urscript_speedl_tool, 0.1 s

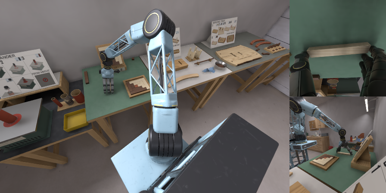R -342 723 701, -24 96 -12, 33 -4 -94, 152, tips 0 -100 172, 30 100 173, 0 87 178, -30 87 178. Base. Camera 748, 0 79 61, 100 0 0

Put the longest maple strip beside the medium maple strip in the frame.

speedl(in_tool([0.000, 0.000, 0.000, 0.00, 0.00, 0.00]), a=5)
rq_move(0)
set_thumb([0.000, 0.036, 0.019])
set_index([0.000, -0.030, 0.015])
set_middle([0.000, -0.022, 0.009])
set_ring([0.000, -0.022, 0.009])
set_base([0.000, 0.000, 0.00])
